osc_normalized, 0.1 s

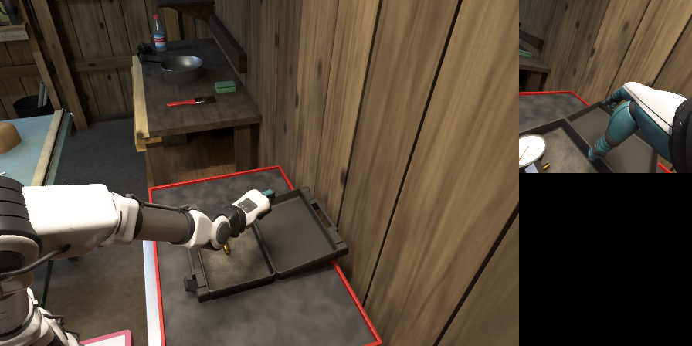R 462 -617 1081, 42 -27 -87, 41 -80 44, 89, tips 16 -5 125, 24 99 126, 6 100 125, -10 40 65. Camera -187 -434 1731, 76 -23 -61, -29 -96 0

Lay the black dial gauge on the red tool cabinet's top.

[0.059, 0.053, -0.013, 0.083, 0.032, -0.079, -0.79, 0.001, 0.039, 0.010, -0.001, -0.009, 0.007, 0.000, -0.014, 0.000, 0.000, 0.000, 0.000]
